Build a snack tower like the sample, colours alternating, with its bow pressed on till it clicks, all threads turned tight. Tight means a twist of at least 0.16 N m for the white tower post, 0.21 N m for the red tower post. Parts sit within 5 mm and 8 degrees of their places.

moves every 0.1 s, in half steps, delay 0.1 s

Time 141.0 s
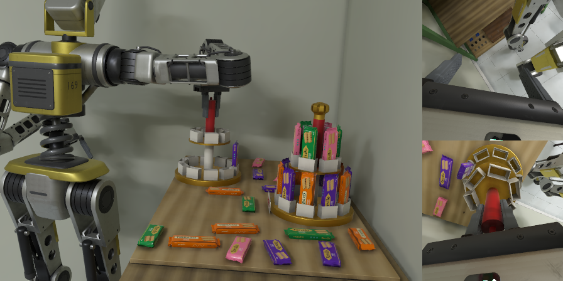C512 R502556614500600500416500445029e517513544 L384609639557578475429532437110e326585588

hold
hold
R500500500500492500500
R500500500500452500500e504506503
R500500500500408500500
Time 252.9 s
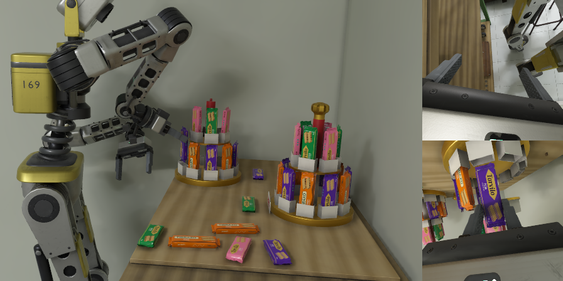C512 R482573605579550534461499592035e474487563 L439610617507578438410532530110e366585642

hold
R500512500499500498500e506516504
R498524501e513532505
R499532503e520546500
R500536500e522550496
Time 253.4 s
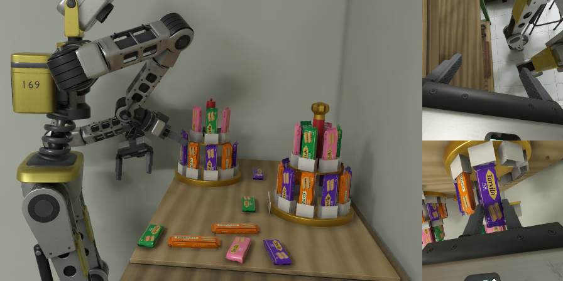C512 R482576605580550534460500592035e476491564 L439610617507578438410532530110e366585642

R502534499e521550492
R500528500e514538496
R500516500e506518499
Re502506499
hold
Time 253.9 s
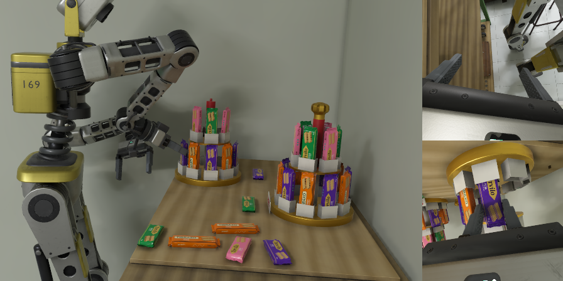C512 R482583605580550534461500592035e480502563 L439610617507578438410532530110e366585642

hold
R498500501498500501511
hold
R500500500
hold
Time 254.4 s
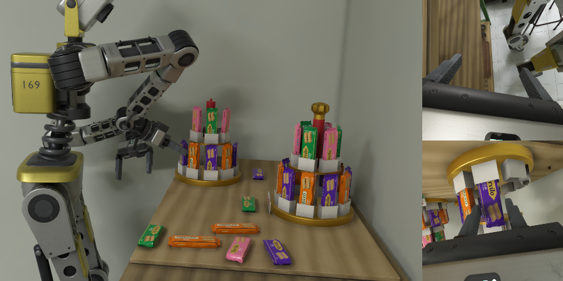C512 R482583605580550534461501592046e480502563 L439610617507578438410532530110e366585642

R502496499
R500482500
R500464500
R501436502502500504500
R503412505503502507500
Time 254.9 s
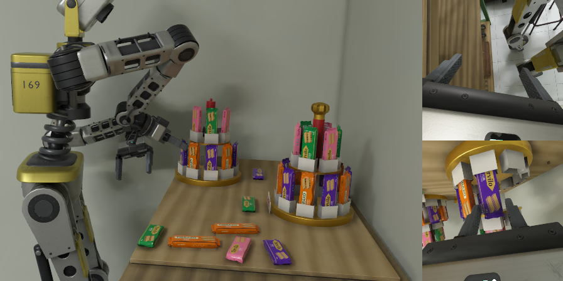C512 R482577605579550534461500592046e480498561 L439610617507578438410532530110e366585642

R506394508504504514500
R510386513506506522500
R516386515507508528500
R521388517505508533500
R526398517501510539500
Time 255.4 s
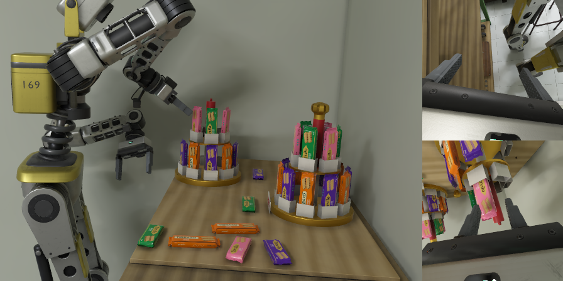C512 R485548608570563532467489594046e477477540 L439610617507578438410532530110e366585642

R530410517499512545500
R534434515495514549500
R537460513490516553500
R536490511485516556500
R536514510481516553500
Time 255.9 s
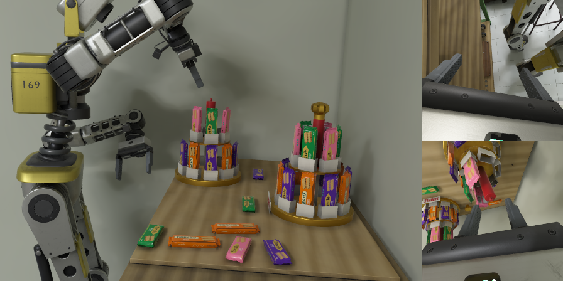C512 R494529612539590521487482598046e476474528 L439610617507578438410532530110e366585642

R537536507478518548500
R534546506478518542500
R524542504483514530500
R514530502489508519500
R506514499495504509500
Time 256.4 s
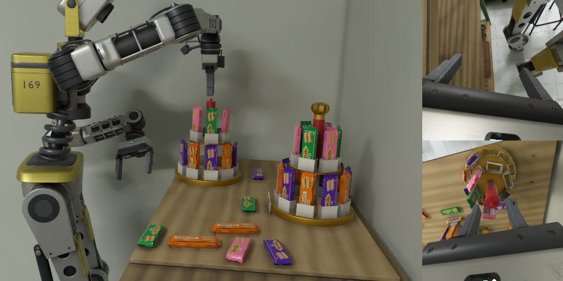C512 R502538614502600502505498600046e481485543 L439610617507578438410532530110e366585642

hold
hold
hold
R500518500
R500536500
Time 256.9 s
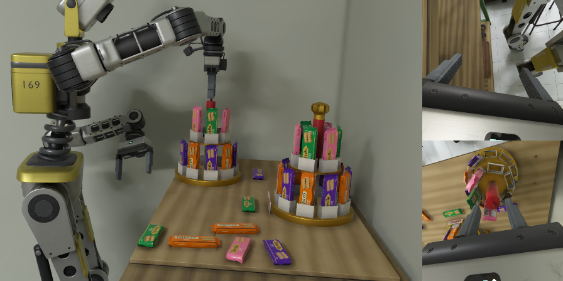C512 R502539614500600500506500600046e482487544 L439610617507578438410532530110e366585642

R500544500
R500540500
R500524500
hold
hold
